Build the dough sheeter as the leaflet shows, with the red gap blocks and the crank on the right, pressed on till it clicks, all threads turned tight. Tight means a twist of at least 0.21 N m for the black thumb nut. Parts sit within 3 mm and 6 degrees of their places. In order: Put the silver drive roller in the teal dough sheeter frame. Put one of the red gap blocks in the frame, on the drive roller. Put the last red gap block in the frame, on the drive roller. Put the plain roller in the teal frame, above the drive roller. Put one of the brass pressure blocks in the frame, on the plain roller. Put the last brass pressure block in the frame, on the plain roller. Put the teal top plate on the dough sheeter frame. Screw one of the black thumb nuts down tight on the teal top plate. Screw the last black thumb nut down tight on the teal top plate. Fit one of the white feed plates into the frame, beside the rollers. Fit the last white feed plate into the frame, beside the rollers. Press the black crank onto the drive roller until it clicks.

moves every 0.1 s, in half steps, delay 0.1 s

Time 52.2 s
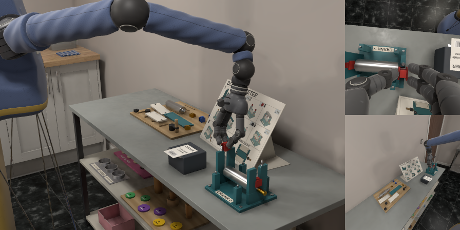C520 R541658616477597487445498584017t500481675i515520678m485520678e461537598

R498538502
R498540502
R496542501e512528512
R496538501e512522514
R496532501e510524512
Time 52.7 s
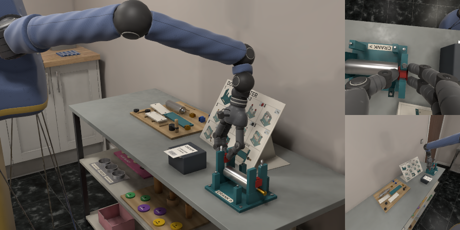C520 R541669616477596487445498584017t500481675i515520678m485520678e463543599

R497522504
R498514502
R498504502
hold
hold
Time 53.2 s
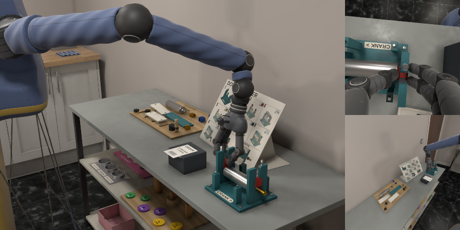C520 R541673616478597487445498584017t500481676i515520678m485520678e464545600

Rt500505499m500495499
Rt500501500i500498500m500498500
Rt500499500i500501500m500501500
R496500501t500498500i500502500m500502500
Rt500497500i500504500m500504500
Rt500496500i500505500m500505500
Rt500493501
Rt500492501i500503500
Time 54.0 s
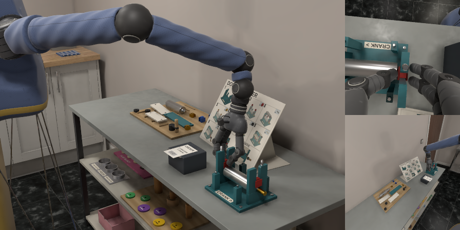C520 R541673616478597487445499584025t500477675i515525678m485525678e464545600

Rt500492501
Rt500493501m500501500
R496494499
R496474499t500496501
R498450502t500499501
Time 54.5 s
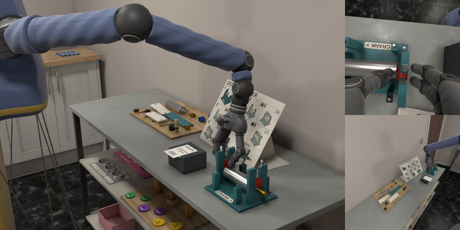C520 R541672616478597487445499584035t500469677i515526678m485526678e463544599

R497432504t500503500
R497424504t500498500i500506500m500506500
R495416509500498498500t500493500i500510500m500510500
R492416523501494494500e485456494
R484440552502488484500i500506500m500506500
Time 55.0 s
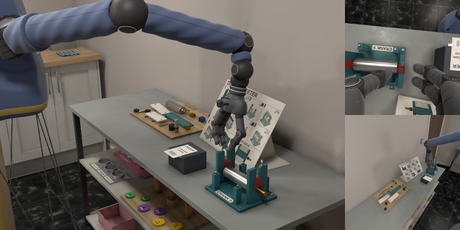C520 R540652618481597487444499583048t500464677i515534678m485534678e459533596

R477472583506482477500
R471492599508478473500
R472496603509476471500e472502459
R471500607509476471500e477500468
R471504609509476471500
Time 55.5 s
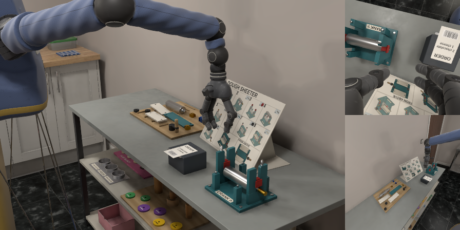C520 R535649643507599491430511570052t500462677i515536678m485537678e450530585

R470506613506474473500
R468508613506474475500e503534490
R471508611505476479500e510538498
R471508609505476481500e517528511
R473508611504474486500e525508532
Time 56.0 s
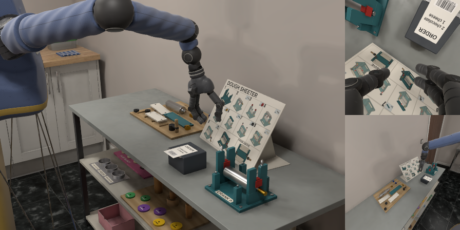C520 R528652672530595499419526553052t500462677i515536678m485537678e452534585

R473510611503474492500e531500545
R473510611500476498500
R473510611498476500500
R475510609500476500500e540500571
R475508609500476500500
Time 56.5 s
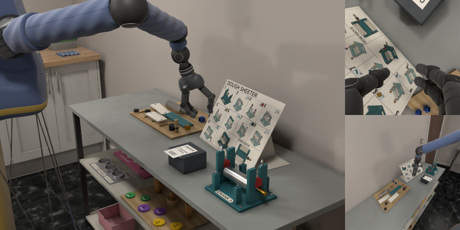C520 R522655702532595506410529534052t500462677i515536678m485537678e462533603

R473510609500476500500
R473512609498476500500e535506576
R473510609498476498500e532504580
R473510609500476498500e530508582
R473512609500476498500e528510581
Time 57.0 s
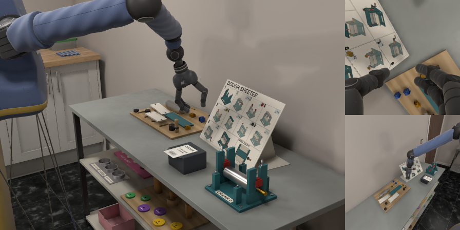C520 R516659731531594511405530513052t500462677i515536678m485537678e472533625

R473512609498476498500e525510585
R473514607498476500500e523512587
R475514609498476502500e521514590
R475512609497478506500e518514596
R475514609495478509500e514514605
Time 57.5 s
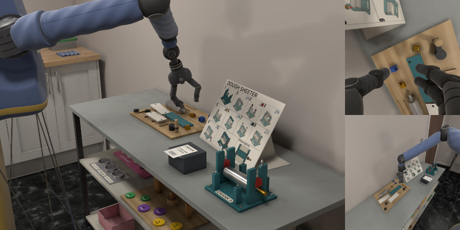C520 R510663761527595515404528491052t500462677i515536678m485537678e478534651

R475514609490476511500
R475516609488474514500
R475516609487476516500
R477516610487476518500e491522634
R475518609487476518500e482520643
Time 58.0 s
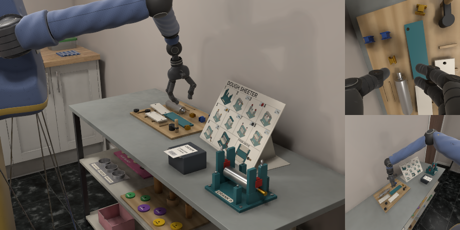C520 R503669792508599507407510465052t500462677i515536678m485537678e478538685

R475520609487476518500
R476524606487478518500
R479526596487480516500e462552644
R483524572490484511500e465548612
R487522547495490507500
